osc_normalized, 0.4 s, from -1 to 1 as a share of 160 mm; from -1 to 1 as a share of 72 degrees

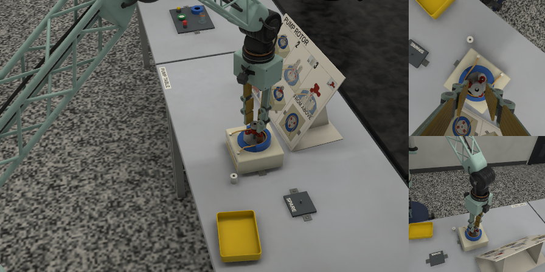R 817 505 146, 0 0 -100, -50 87 0, 41. Camera 437 -581 1140, 14 72 -68, 97 -22 -3

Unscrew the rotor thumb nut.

[0.000, 0.000, -0.001, 0.000, 0.000, -0.492, 0.53]
